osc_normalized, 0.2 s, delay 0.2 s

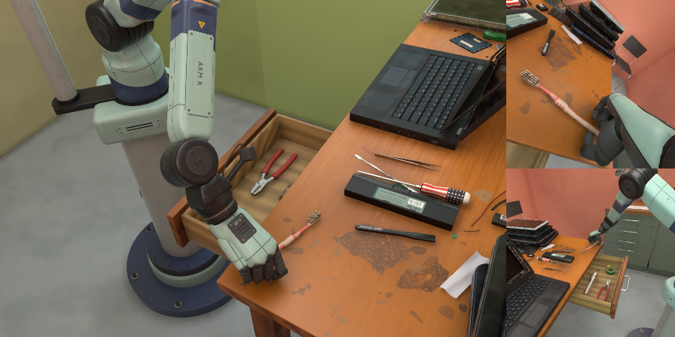R 208 -609 757, 0 0 -100, 59 -81 0, 13, tips 17 27 106, 17 67 108, 6 44 74, -10 41 65, -21 40 58. Camera 173 -1063 1447, 7 71 -70, 98 -20 -10

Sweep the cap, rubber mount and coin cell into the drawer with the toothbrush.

[-0.010, 0.010, 0.112, 0.000, 0.000, 0.000, 0.71, 0.000, 0.000, 0.000, 0.000, 0.000, 0.000, 0.000, 0.000, 0.000, 0.000, 0.000, 0.000, 0.000, 0.000, 0.000]
